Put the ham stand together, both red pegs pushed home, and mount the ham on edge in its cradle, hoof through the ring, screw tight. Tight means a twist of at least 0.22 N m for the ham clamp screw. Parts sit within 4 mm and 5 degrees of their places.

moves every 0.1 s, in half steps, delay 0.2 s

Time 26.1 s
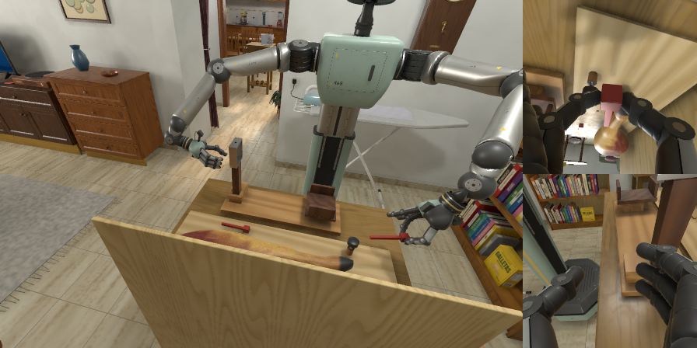C536 R459647477593531479478501403056t500463645i523536646m500536647r477535647e459563516 L618647368458591502495501400015t500519644i523411640m500486646r477417643e691544420

B476460499
B472453499
B471451499
B472453499
B475459499
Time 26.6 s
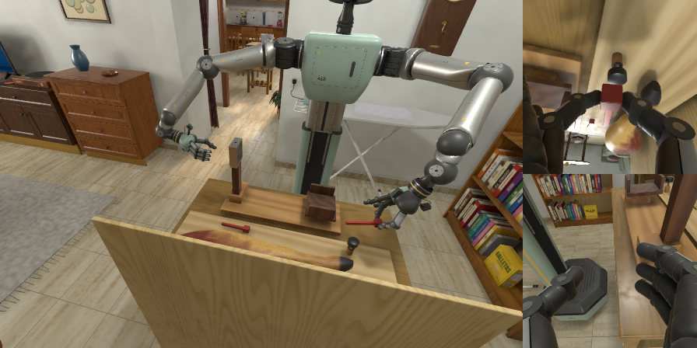C536 R442647494593531478477501403056t500463645i523536646m500536647r477535647e444563531 L600647385458591502495500400015t500519644i523411640m500486646r477417643e676543434

B480466499
B487478499
B494490499
hold
hold
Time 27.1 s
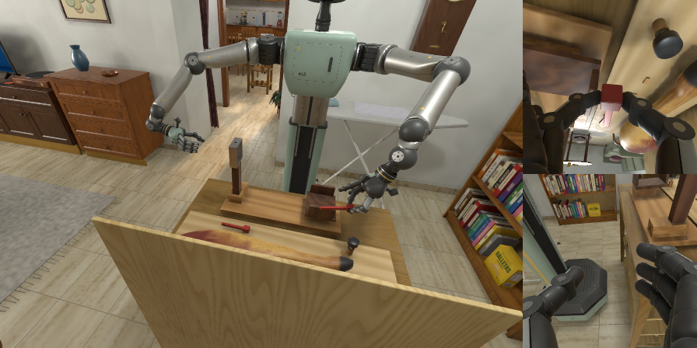C536 R426647510593531478477501403056t500463645i523536646m500536647r477535647e427563549 L584647400458591502495500400015t500519644i523411640m500486646r477417643e658544451

hold
hold
hold
hold
hold
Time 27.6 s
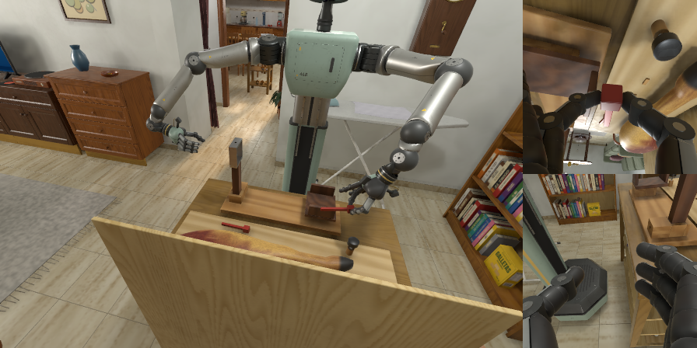C536 R427647509592531478477501403056t500463645i523536646m500536647r477535647e427563549 L585647399458591503495501400015t500519644i523411640m500486646r477417643e658544451

hold
L517496508500498500500
L530492517500494500500
L552486530500488498500
L572482544500482496500
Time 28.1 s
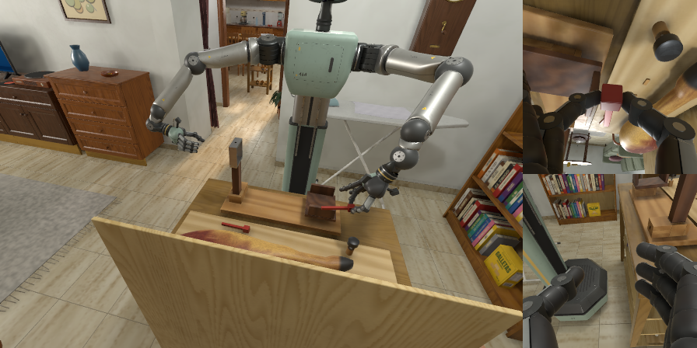C536 R427647509593531478477501403056t500463645i523536646m500536647r477535647e426563549 L587647400458591502496500400015t500519644i523411640m500486646r477417643e659543452

R502496504 L583482557500476496500
L584486565502472496500
L579490573502466496500
L568496581502464496500
L559502588500460496500
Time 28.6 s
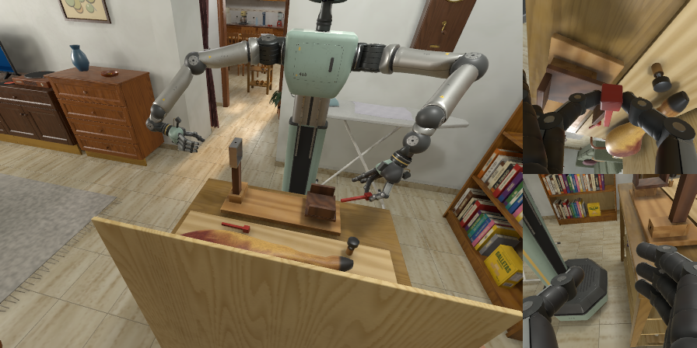C536 R427647510592531478477501403056t500463645i523536646m500536647r477535647e427563549 L607643414462592493518500402015t500519644i523411640m500486646r477417643e681541465

L547508593498456496500
L532518599498452498500
R502498502 L512524597498452500500
L489534598496452500500
L471538592496454502500
